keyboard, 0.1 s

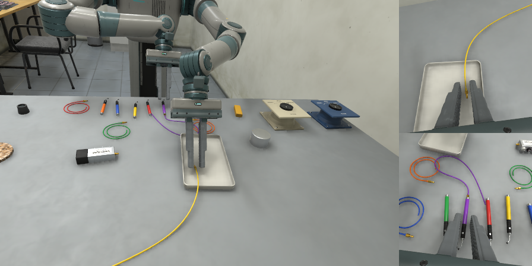R -83 384 785, 11 82 -55, -98 0 -20, 19. L 46 399 449, 12 81 -58, -98 0 -20, 18. Camera 427, 8 56 83, 99 -13 0

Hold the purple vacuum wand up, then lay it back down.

R> f5 s4 L> r8 w1
